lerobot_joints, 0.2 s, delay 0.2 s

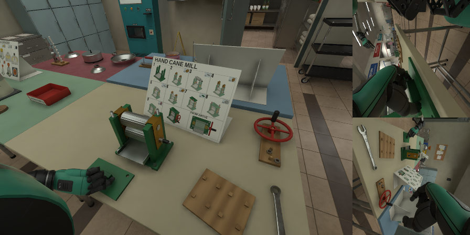R joints 98 100 -83 119 137 -47 -116, 469 -299 1081, 80 16 -58, -20 98 1, 26, tips 15 19 124, 15 76 125, 6 43 74, -10 40 66, -21 39 60. L joints -32 11 55 117 99 -87 -148, 271 417 823, 82 0 -58, 0 100 0, 38, tips 15 -11 124, 15 -85 126, 6 -43 75, -10 -40 66, -21 -39 59. Torso joints 244. Base. Head 26 33. Camera 135 39 1307, 68 36 -64, 43 -90 -5
{"right_j1.pos": 98.1, "right_j2.pos": 99.8, "right_j3.pos": -83.4, "right_j4.pos": 119.3, "right_j5.pos": 136.7, "right_j6.pos": -47.3, "right_j7.pos": -116.4, "right_grip.pos": 27, "right_thumb_x.pos": 14.5, "right_thumb_y.pos": 18.8, "right_thumb_z.pos": 124.1, "right_index_x.pos": 14.8, "right_index_y.pos": 75.8, "right_index_z.pos": 125.0, "right_middle_x.pos": 6.2, "right_middle_y.pos": 43.2, "right_middle_z.pos": 74.1, "right_ring_x.pos": -9.8, "right_ring_y.pos": 40.4, "right_ring_z.pos": 66.0, "right_little_x.pos": -21.4, "right_little_y.pos": 38.6, "right_little_z.pos": 60.0, "left_j1.pos": -32.4, "left_j2.pos": 10.6, "left_j3.pos": 54.6, "left_j4.pos": 116.6, "left_j5.pos": 99.1, "left_j6.pos": -86.5, "left_j7.pos": -147.8, "left_grip.pos": 39, "left_thumb_x.pos": 14.9, "left_thumb_y.pos": -11.4, "left_thumb_z.pos": 124.2, "left_index_x.pos": 15.2, "left_index_y.pos": -84.6, "left_index_z.pos": 125.6, "left_middle_x.pos": 6.1, "left_middle_y.pos": -43.5, "left_middle_z.pos": 74.7, "left_ring_x.pos": -10.1, "left_ring_y.pos": -40.0, "left_ring_z.pos": 66.3, "left_little_x.pos": -21.0, "left_little_y.pos": -39.2, "left_little_z.pos": 59.3, "t1.pos": 244.5, "forward.pos": 0.0, "left.pos": 0.0, "turn_left.pos": 0.0, "pan.pos": 25.8, "tilt.pos": 33.1}

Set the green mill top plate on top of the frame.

{"right_j1.pos": 98.1, "right_j2.pos": 99.8, "right_j3.pos": -83.5, "right_j4.pos": 119.3, "right_j5.pos": 136.8, "right_j6.pos": -47.4, "right_j7.pos": -116.5, "right_grip.pos": 27, "right_thumb_x.pos": 14.7, "right_thumb_y.pos": 19.2, "right_thumb_z.pos": 124.1, "right_index_x.pos": 14.7, "right_index_y.pos": 76.2, "right_index_z.pos": 125.0, "right_middle_x.pos": 6.2, "right_middle_y.pos": 43.3, "right_middle_z.pos": 74.3, "right_ring_x.pos": -9.8, "right_ring_y.pos": 40.5, "right_ring_z.pos": 66.0, "right_little_x.pos": -21.3, "right_little_y.pos": 38.6, "right_little_z.pos": 60.1, "left_j1.pos": -32.6, "left_j2.pos": 10.6, "left_j3.pos": 55.2, "left_j4.pos": 117.6, "left_j5.pos": 99.5, "left_j6.pos": -86.7, "left_j7.pos": -146.8, "left_grip.pos": 19, "left_thumb_x.pos": 20.5, "left_thumb_y.pos": -66.5, "left_thumb_z.pos": 103.2, "left_index_x.pos": 21.8, "left_index_y.pos": -30.0, "left_index_z.pos": 104.4, "left_middle_x.pos": 6.1, "left_middle_y.pos": -43.5, "left_middle_z.pos": 69.6, "left_ring_x.pos": -10.1, "left_ring_y.pos": -39.9, "left_ring_z.pos": 61.3, "left_little_x.pos": -21.0, "left_little_y.pos": -39.1, "left_little_z.pos": 56.3, "t1.pos": 244.5, "forward.pos": 0.0, "left.pos": -0.2, "turn_left.pos": 0.0, "pan.pos": 25.7, "tilt.pos": 33.1}
